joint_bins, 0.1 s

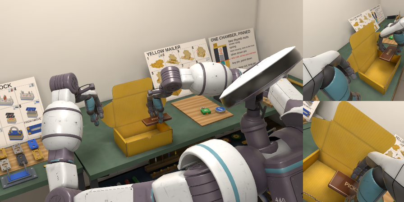R joints 119 32 -80 107 55 -90 75, 770 -5 1014, -1 0 -100, 100 -4 -1, 49, tips 21 23 153, 30 91 154, 6 92 154. L joints 89 43 -23 95 78 -95 6, 777 272 1087, -14 -22 -97, -84 54 0, 36, tips 21 -30 153, 30 -86 155, 6 -86 155. Torso joints 380. Base. Camera -561 690 1849, 80 -40 -45, -47 -88 -5

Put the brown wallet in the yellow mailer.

126 122 126 123 124 130 130 73 128 128 128 128 128 128 128 128 128 128 128 128 128 128 128 128 77 128 128 128 128 128 128 128 128 128 128 128 128 128
